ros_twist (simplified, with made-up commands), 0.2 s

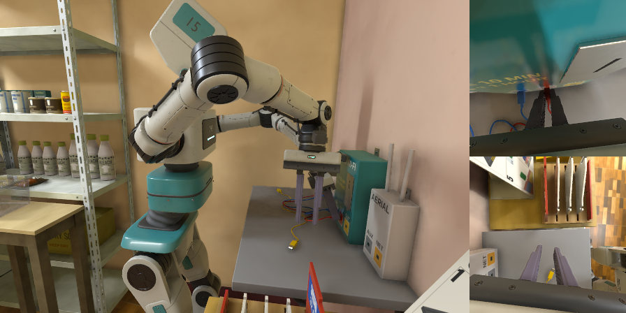R 445 -254 152, -4 -20 -98, -98 20 0, 28. L 593 -4 51, 39 0 -92, -2 -100 0, 12. Base. Camera 332 -805 416, -12 97 -20, 99 12 1

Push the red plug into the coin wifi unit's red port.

right_twist: {linear: {x: 0.000, y: 0.000, z: 0.000}, angular: {x: 0.00, y: 0.00, z: 0.00}}
right_gripper: {position: 0.028}
left_twist: {linear: {x: 0.049, y: -0.002, z: 0.002}, angular: {x: -0.01, y: -0.07, z: 0.00}}
left_gripper: {position: 0.000}
cmd_vel: {linear: {x: 0.000, y: 0.000}, angular: {z: 0.00}}
